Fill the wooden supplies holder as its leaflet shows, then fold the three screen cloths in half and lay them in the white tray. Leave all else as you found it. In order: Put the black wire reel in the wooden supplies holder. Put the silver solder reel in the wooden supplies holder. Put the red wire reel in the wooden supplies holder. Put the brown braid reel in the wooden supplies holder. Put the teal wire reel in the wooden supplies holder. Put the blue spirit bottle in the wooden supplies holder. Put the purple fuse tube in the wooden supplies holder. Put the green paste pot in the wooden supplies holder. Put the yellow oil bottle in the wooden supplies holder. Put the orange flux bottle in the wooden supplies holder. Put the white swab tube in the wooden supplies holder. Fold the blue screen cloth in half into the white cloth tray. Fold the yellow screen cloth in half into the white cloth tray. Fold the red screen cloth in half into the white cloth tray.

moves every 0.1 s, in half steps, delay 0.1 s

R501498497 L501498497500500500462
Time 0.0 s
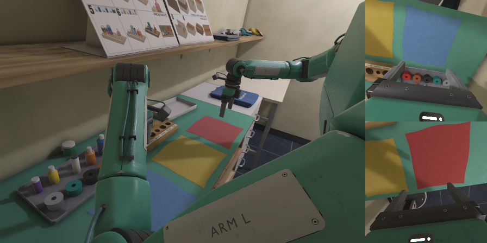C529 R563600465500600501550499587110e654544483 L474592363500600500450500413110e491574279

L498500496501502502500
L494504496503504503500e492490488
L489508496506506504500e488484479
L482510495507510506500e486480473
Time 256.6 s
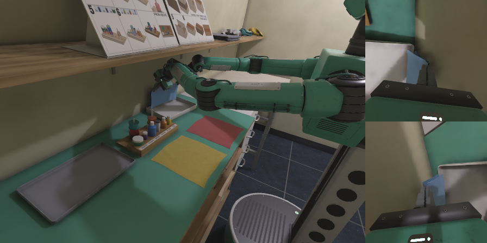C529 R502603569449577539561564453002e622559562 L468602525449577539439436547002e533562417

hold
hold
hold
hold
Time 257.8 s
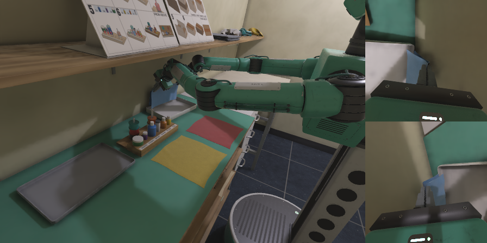C529 R502604569449577539561564453002e622559562 L468603525449577539439436547002e533562417

R508518499 L507516497
R510518498 L511520495
R512516497 L513518494
R516514491 L514514492
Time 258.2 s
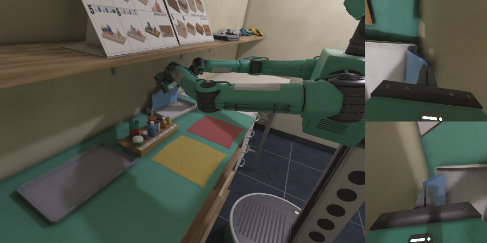C529 R503608569449577539561564453002e623561563 L470607524449577539439436547002e533564416

R518512487 L517512488
R520510487 L519510485
R519508485 L519510483
R518508486 L519508485
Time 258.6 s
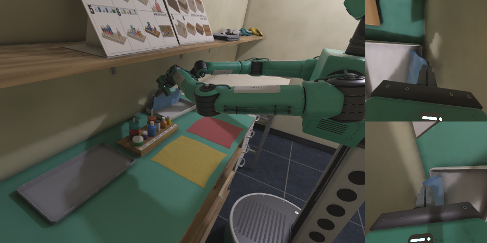C529 R507611567449577539561564453002e626563564 L473610522449576539439436546002e532566413

R518510486 L518510486
R518512487 L518510486
R518512487499500498500 L518514486499500498500
R518514487 L518514486
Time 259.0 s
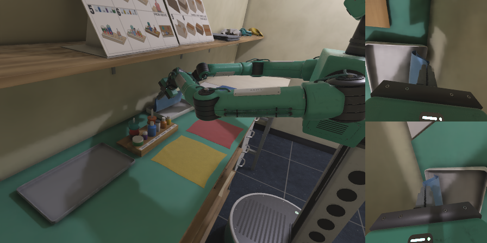C529 R510614564449577539561564453002e628564566 L476612520449577539439436547002e531568409

R518514486499500498500 L518514486
R518514487 L516514486499500498500
R517514488499500498500 L517514488
R517514488 L517516488
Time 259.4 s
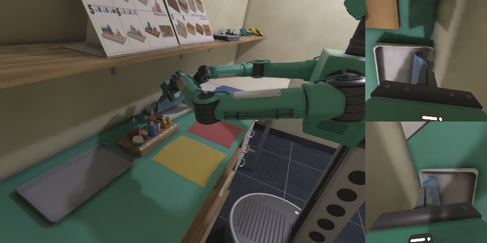C529 R513617561450578539562563453002e630566567 L479616517450578539438437547002e531570406

R516514486499500498500 L518516486497500499500
R516516486 L516514486
R517516488499500498500 L516514486499500498500
R517516488 L517516488499500498500
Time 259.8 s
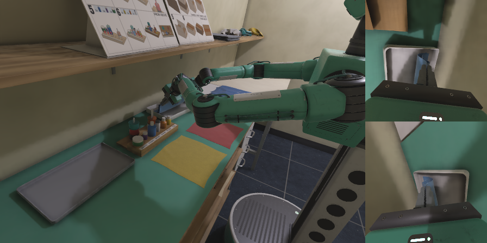C529 R516621559451578538562562453002e631568567 L483620515451578538438438548002e531572403

R517516488497500499500 L517516488
R517518488497500497500 L515518489497500497500
R515518489498500496500 L514518487e500502496
R515518489498500496500 L514518487498500496500
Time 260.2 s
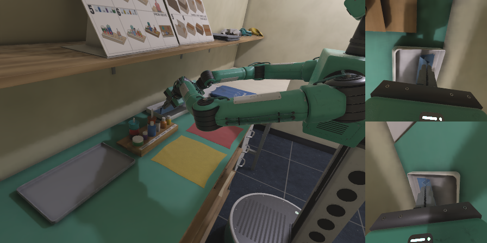C529 R519624557452580537563560452002e633569568 L485623513452580537437439548002e531574401

R515518489 L514516487
R515516489498500496500 L515518489498500496500
R516516491 L515518489497500497500
R514518492498500496500 L515518489
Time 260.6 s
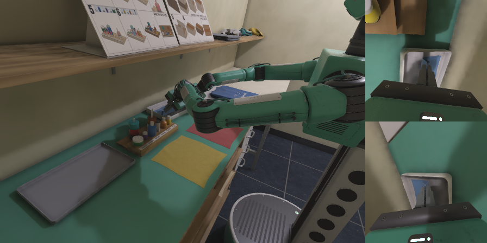C529 R522628555454581535565558451002e634571568 L488628510454581536435442549002e531575399

R514518492 L513518490497500499500
R509514491497502499500 L509516491499500498500
R508510494497502499500 L506510495499500498500
R505504496499500498500 L505504496
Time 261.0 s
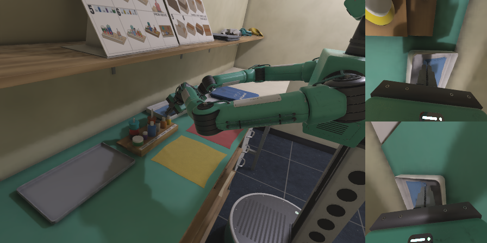C529 R524632553455583534565556449002e635573567 L490632509455582535434443550002e532577398

R504500498
hold
hold
R502498499500500500513 L500498500500500500513
hold
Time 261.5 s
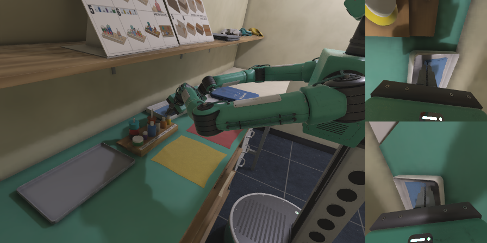C529 R525633553456583534566556450002e635573567 L491632508455583534434444550002e532578398

L502496499
hold
hold
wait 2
R503492497 L503494497
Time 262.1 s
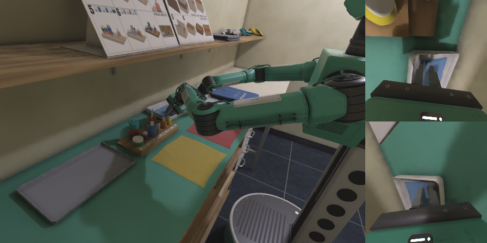C529 R525633553456583534566556450015e635573567 L490632509455583534434444550015e532578398

R505488496501500502500 L506490495
R506484495 L508486494
R508484494 L508484494
R508482492 L508484492
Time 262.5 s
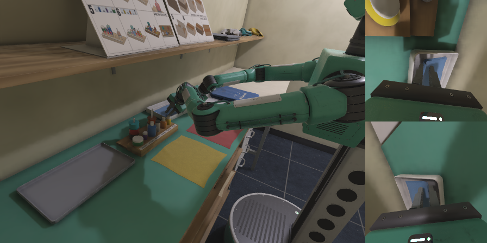C529 R525631552455583534566556450015e635573568 L492630508455583534434444550015e531577397

R508484492 L508484492
R510484493 L508482494
R510482493 L510480493
R511478491497500499500 L512478492499500498500
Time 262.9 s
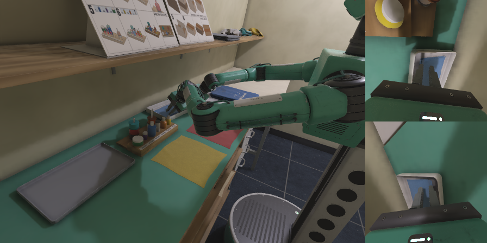C529 R527628551455583534566556450015e636572569 L493627507455583534434444550015e531576396

R513474490497500497500 L512474488497500497500
R515468489496500495500 L515468489496500495500
R515464489496500495500 L515464489495500494500
R515464489495500494500 L515464489495500494500
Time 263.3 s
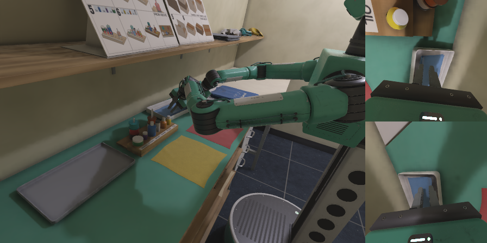C529 R529622549457584532567554448015e637569570 L495622505457584532433446551015e530574394

R515468489497500493500 L515468489495500494500
R513470490497500493500 L513472490497500493500
R511476491 L511476491498500495500
R510482493497500497500 L508480494
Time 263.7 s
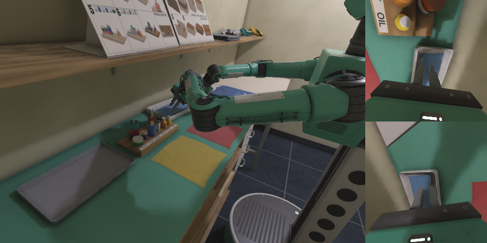C529 R532616547461587530569549447015e637566571 L498616503462587530430451553015e528571394

R506486495 L506486495497500499500
R504490498499500498500 L505492496
hold
hold
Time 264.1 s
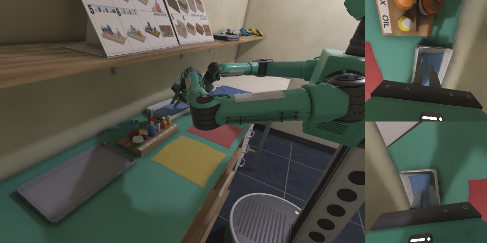C529 R533614546462588529570547446015e637565572 L499613502462588529430453554015e528569393

hold
R503498492500500500535 L504498494499500498535
R505496487499500498500 L505498487
R508496479497498497500 L508496479498500496500
R507494473496498495500 L509496472498500495500
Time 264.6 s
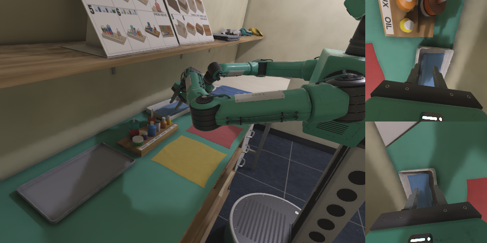C529 R533614545463589528570546446050e637565571 L499613500463589528430454554047e528569393

R511496465495498494500 L513494466495498494500e496492480
R513494459497498493500e483494490 L517494460495498494500e496490476
R514494452494498492500 L518494452494498492500
R518492446493498490500 L522494446493498490500
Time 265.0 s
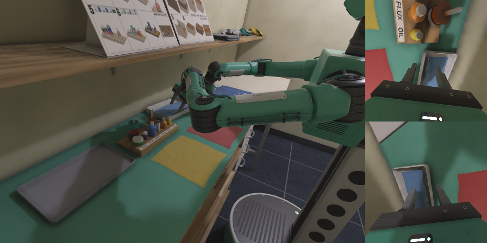C529 R535613538467591525573542446050e635564570 L502613493467591525427459555050e527568387

R519494439492498488500 L523494439493498490500
R520492432492498488500 L524492432492496488500
R521490425490496487500 L528490424490496487500
R524490417489496485500 L531490418489496485500
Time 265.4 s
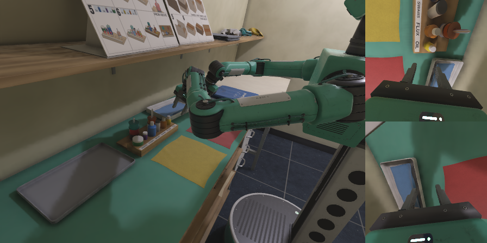C529 R539612525474595519577532445050e630564567 L506612480474595520423467555050e527567378

R524490412488496483500 L533490413489498485500
R524492406489496485500 L533490407488496483500
R515496406492496486500 L525494404491496484500
R507502403492498488500 L513500402492498488500
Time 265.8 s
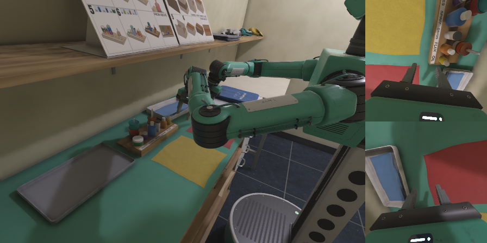C529 R543611506484598511581520445050e623565562 L512610462484598511419480555050e527566365

R500506402494498492500 L502506401493498490500e518488418
R496510403495498494500 L496510399494498492500e522486418
R495510406495498494500 L495510399495498494500e527490422
R493510405495498494500 L495510399495498494500e530486421
